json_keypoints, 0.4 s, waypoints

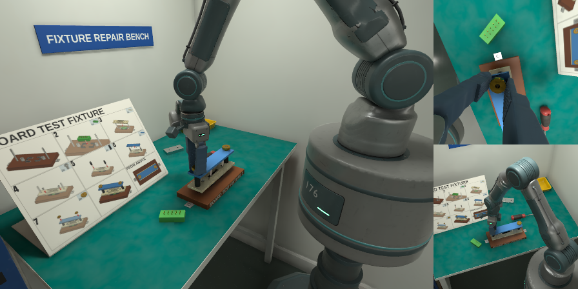R 449 -214 108, 0 1 -100, 15 -99 -1, 29. Base. Camera 589 408 483, -29 -86 -43, -95 32 0
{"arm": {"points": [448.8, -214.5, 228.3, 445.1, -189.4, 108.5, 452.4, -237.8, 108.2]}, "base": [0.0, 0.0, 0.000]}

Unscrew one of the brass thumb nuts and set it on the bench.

{"arm": {"points": [459.1, -203.7, 228.3, 439.4, -192.7, 108.2, 479.4, -214.6, 108.3]}, "base": [0.1, 0.0, 0.000]}
